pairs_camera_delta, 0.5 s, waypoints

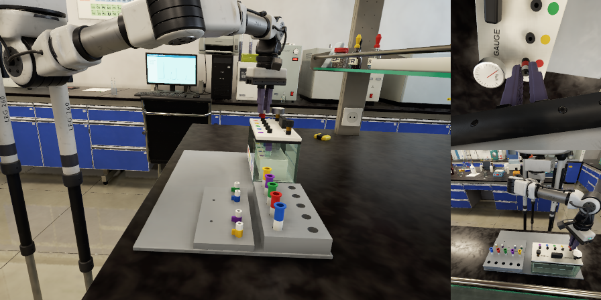R 116 -124 842, -5 95 30, -93 7 -36, 10. Base. Camera 302, 4 -95 -30

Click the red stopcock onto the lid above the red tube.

position x=+0 y=+0 z=+0 grip=+10 | base forward=+0 left=+0 turn_left=+0.0
